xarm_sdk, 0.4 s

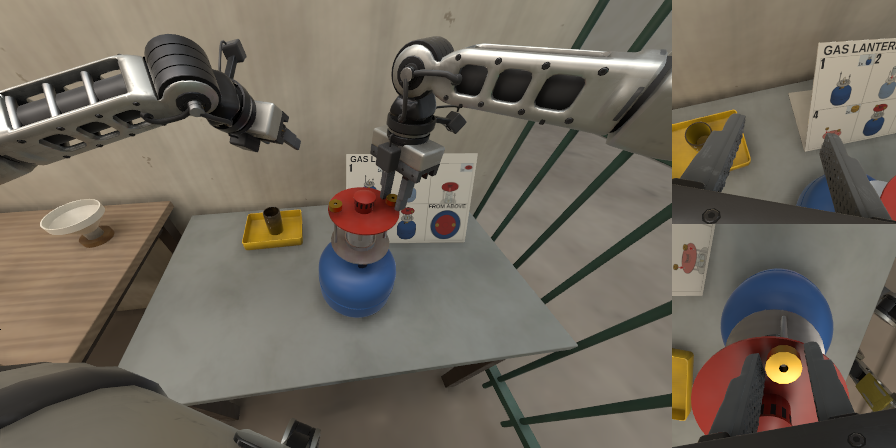R 477 16 340, 0 0 -100, -65 -76 0, 32. L 507 259 410, 75 -6 -66, -9 -100 0, 59. Base. Head 17 45. Camera 118 23 610, 68 20 -71, 29 -96 0
right.set_servo_cartesian([477.3, 16.3, 340.2, 180.0, 0.0, -40.8])
right.set_gripper_position(247)
left.set_servo_cartesian([507.3, 259.0, 410.1, -179.8, -48.7, -5.0])
left.set_gripper_position(459)
base.move(0.0, 0.0, 0.0)
head.move(16.8, 44.9)

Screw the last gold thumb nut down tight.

right.set_servo_cartesian([477.2, 16.5, 340.5, 179.9, 0.0, 14.6])
left.set_servo_cartesian([507.3, 259.1, 410.0, -179.8, -48.7, -5.0])
base.move(-0.1, 0.0, 0.0)
head.move(16.7, 44.8)
